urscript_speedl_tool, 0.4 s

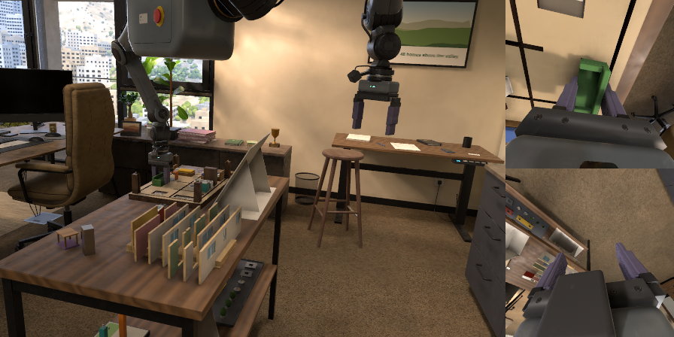R 331 142 1052, 0 100 0, 63 0 -78, 94. L -376 503 1657, 1 100 0, -97 1 25, 43. Base. Camera 544, 1 25 97, 100 -5 0

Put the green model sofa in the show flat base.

speedl(in_tool([0.000, 0.000, 0.000, 0.00, 0.00, 0.00]), a=5) # right
rq_move(0) # right
speedl(in_tool([0.000, 0.000, 0.000, 0.00, 0.00, 0.00]), a=5) # left
rq_move(108) # left
set_base([0.000, 0.000, 0.000])
